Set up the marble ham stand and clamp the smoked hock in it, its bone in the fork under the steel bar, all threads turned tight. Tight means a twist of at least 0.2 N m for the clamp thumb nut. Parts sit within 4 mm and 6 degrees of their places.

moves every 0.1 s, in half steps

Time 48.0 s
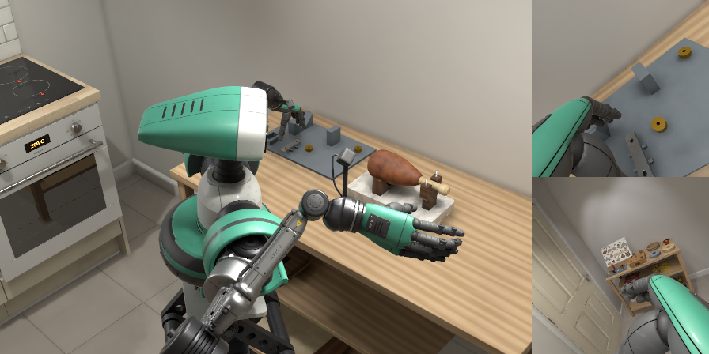C534 R561704496581538545552492415096t515488623i521606624m504606625r487607622l472604602e452736454 L498815774500600500429500429096t515511623i521398626m504395626r487395621l472397603e423768696

L496500504
hold
hold
hold
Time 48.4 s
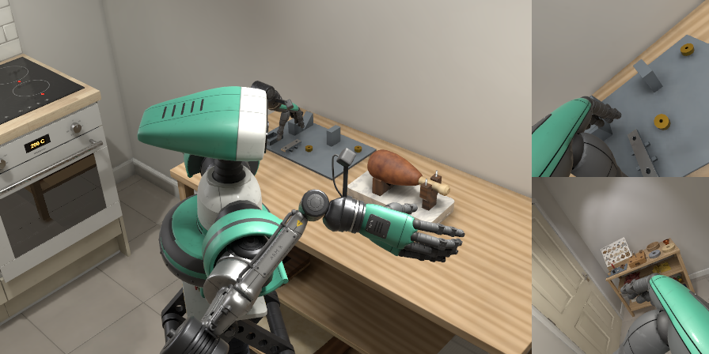C534 R561704496581538545552492415096t515488623i521606624m504606625r487607622l472604602e452736454 L497816775500600500429500429096t515511623i521398626m504395626r487395621l472397603e423768696

Li500497499r500502501
Lt500501500i501497499m501500500r500522501l500508504
Li502496499m502499500r501553485l503536505
Lt500501500r502559459l507560485
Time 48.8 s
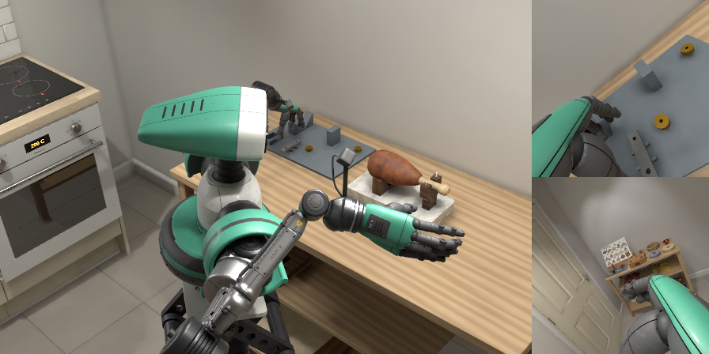C534 R561704496581538545552492415096t515488623i521606624m504606625r487607622l472604602e452736454 L497816775500600500429500429096t515512623i523396625m505395626r488436614l474422609e423768696

Lm501499500r502538447l506552460
Li501499500r501513466l504524454
Ll501504475
Lr501500498l500500492
